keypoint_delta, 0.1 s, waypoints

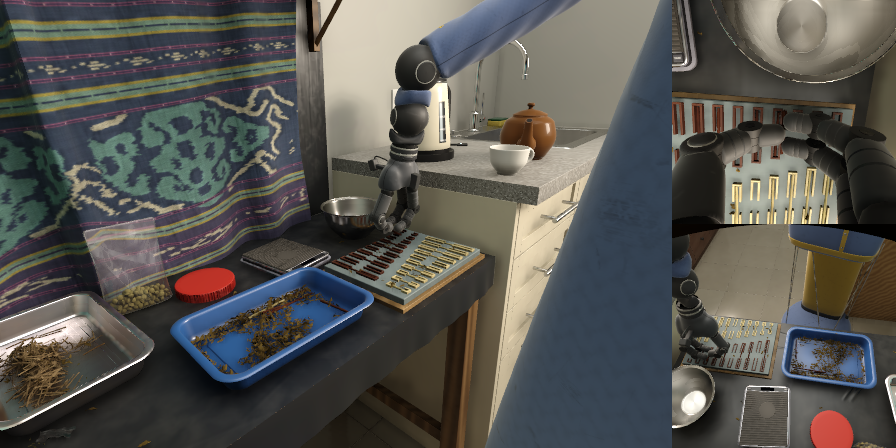R 118 330 864, -12 99 12, 71 0 71, 0, tips 0 -10 159, 15 8 161, -15 8 161. Base. Camera 385, -1 34 94, 100 4 0

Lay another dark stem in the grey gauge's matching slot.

R502500503501499504501499503t500504498i500496498m500497499 B500500500
